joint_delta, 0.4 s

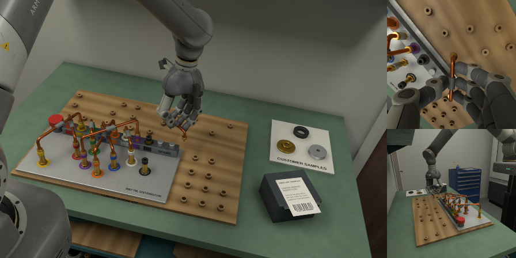R joints -7 54 -31 89 18 62 -17, 632 -129 116, -8 6 -100, 79 -60 -10, 8, tips 0 -16 176, 30 13 178, 0 16 178, -30 13 178. Torso joints 927. Base. Camera -120 -318 758, 75 13 -65, 25 -96 9

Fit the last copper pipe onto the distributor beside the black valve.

R416426442665601440705492t500510497i500495498m500495499r500496499
